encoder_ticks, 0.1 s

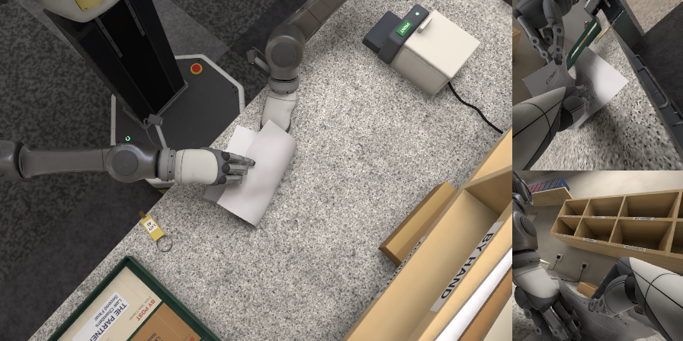R joints -8 36 -40 118 -47 -8 85, 467 -89 115, 49 57 -66, 68 23 70, 0, tips 17 40 136, 18 54 135, 7 48 68, -12 47 60. L joints 65 41 -120 115 -12 -43 74, 458 38 -12, 26 9 -96, -36 93 -1, 39, tips 31 -106 100, 28 -155 105, 5 -166 110, -18 -156 105. Torso joints 850. Camera 623 -233 953, -15 17 -97, 75 66 -1
1958,2462,1597,3386,1515,1954,3015,0,17,40,136,18,54,135,7,48,68,-12,47,60,2791,2515,686,3357,1916,1559,2885,39,31,-106,100,28,-155,105,5,-166,110,-18,-156,105,850

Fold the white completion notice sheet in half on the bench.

1832,2280,1757,3313,1454,2201,2904,0,19,57,131,20,40,130,7,47,68,-11,46,61,2794,2511,684,3355,1925,1557,2885,40,31,-104,102,30,-154,106,4,-165,110,-21,-154,107,850
